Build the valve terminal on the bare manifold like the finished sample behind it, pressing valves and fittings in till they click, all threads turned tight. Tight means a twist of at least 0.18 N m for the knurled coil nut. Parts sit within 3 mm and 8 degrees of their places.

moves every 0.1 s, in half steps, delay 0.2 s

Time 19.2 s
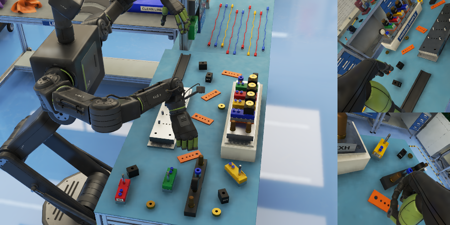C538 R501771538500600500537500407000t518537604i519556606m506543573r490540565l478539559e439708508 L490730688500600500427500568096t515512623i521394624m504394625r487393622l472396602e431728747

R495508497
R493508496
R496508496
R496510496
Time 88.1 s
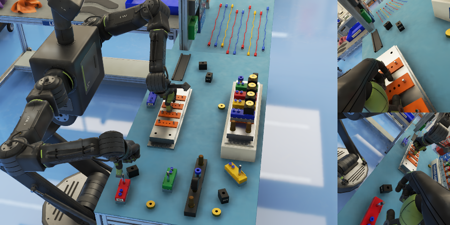C538 R446757498500600501518499598025t516519607i516575608m506543574r490540566l479539560e375724485 L488774605505600502478503402022t517479607i517428608m507456565r490458558l478458552e474691643

L504478511t501499499m500500505r500500502e508502515
L510482525m500500504r500500502l500500502e509500527
L526478555r500500502e506480550
L543470584499500502500t501499500r500500502e505468576
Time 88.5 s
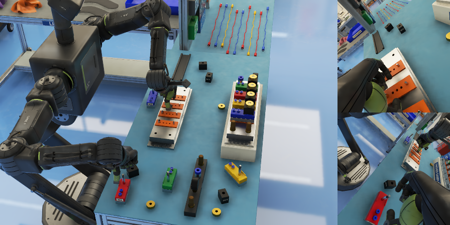C538 R445758496500600500517500599025t516519607i516575608m506543574r490540566l479539560e374724485 L489770606505600502478503402027t516483606i516425607m507457572r490459561l478460555e476691647

L551466599r500500502l501500502e504470591
L552470602501500503500r500500502e500480594
L551470601t500499500e495484591
L551472601r500501501l500500502e491488589
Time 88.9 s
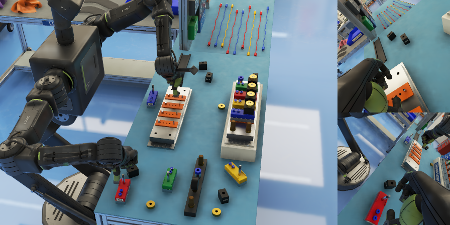C538 R445758497500600500517500599025t516519607i516575608m506543574r490540566l479539560e374723485 L498764624504600501478502402026t517481606i516425607m507456574r490459564l479461558e477685666

L551472599499500502500r500501501e489492586
R499498502 L553472600e487500585
L552474602502500501500e486510582
L552474602502500501500e482512576
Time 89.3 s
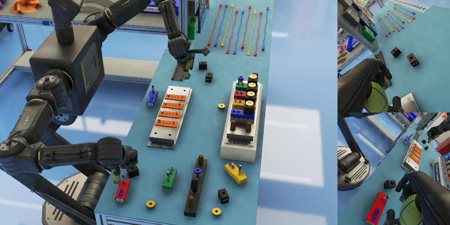C538 R445758496500600500517500599025t516519607i516575608m506543574r490540566l479539560e374723485 L509759646502600500478501403025t517481606i516425607m507456574r490460566l479461560e474684686

L552474602e478508567
L551472599500500500500i500501500e478506558
L549474595502500501500e480508550
L543478588502500501500e485508539
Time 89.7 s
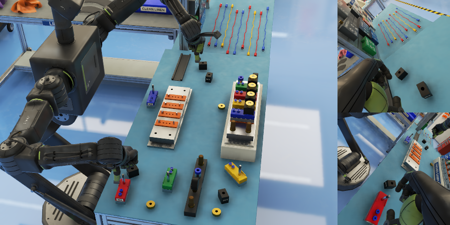C538 R445758496500600500517500599025t516519607i516575608m506543574r490540566l479539560e374724485 L521754668501600500477500403025t517480606i516425607m507456574r490460566l479461560e470686702

L535482573e488506530
L527486554500500500500
L514492529
L504496511
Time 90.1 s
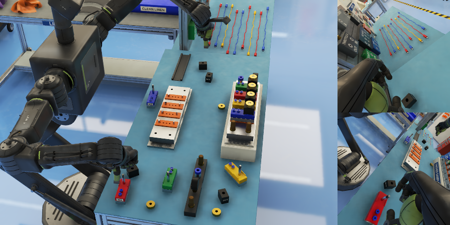C538 R446758496500600500517500599025t516519607i516575608m506543574r490540566l479539560e374723485 L530749685500600500477500403024t517480606i516426607m507456574r490460566l479461560e467688709

hold
hold
hold
hold
hold
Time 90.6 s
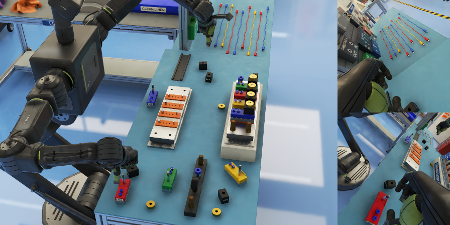C538 R445758496500600500517500599025t516519607i516575608m506543574r490540566l479539560e374723485 L531749688500600500477500403024t517480606i516426607m507456574r490460566l479461560e467688709

L497500501
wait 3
Rt500500501i500501502m500500501
Rt501496508i500507510m499501512
Rt503486515i502519516m499511532
Rt500475515i505526514m499539547
Rt499474509i507522507m501559539
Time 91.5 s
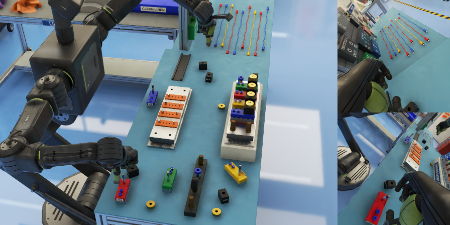C538 R445758496500600500517500599034t518514615i516583618m505544587r490540566l479539560e374723485 L531749687500600500477500403024t517480606i516426607m507456574r490460566l479461560e467688709

Rm501545521
Rt498492499i503503499m501530503
Rm500512499
hold
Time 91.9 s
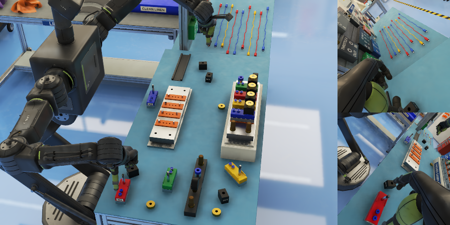C538 R445758496500600500517500599096t516489623i523604625m506599626r490540566l479539560e374723485 L531749688500600500477500403024t517480606i516426607m507456574r490460566l479461560e467688709

hold
hold
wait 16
R499514502t500501501i501503499m500499500
R499536502
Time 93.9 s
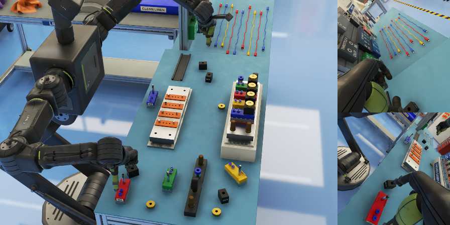C538 R445758496500600500517500599096t515488623i523601626m506606625r490540566l479539560e374723485 L531749688500600500477500403024t517480606i516426607m507456574r490460566l479461560e467688709

R497558501 L497498501
R497570501t500505501i500497500m500495500
R497562501t500513501i500491500m500488500
R499542502t500514501m500488500
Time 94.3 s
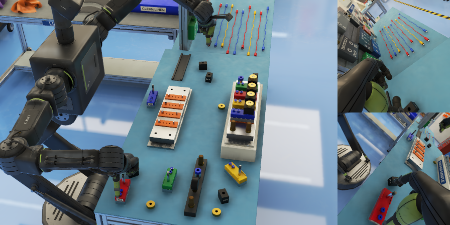C538 R445770496500600500517500599096t515490624i524601626m506605625r490540566l479539560e373724485 L531749687500600500477500403024t517480606i516426607m507456574r490460566l479461560e467688709

R499520502m500488500
Rt500500502i500505500m501500500
Rt499508503i500500501m500497500r500500498l500500498
R499502502t500516502i499495502m500493500r500500497l501500497
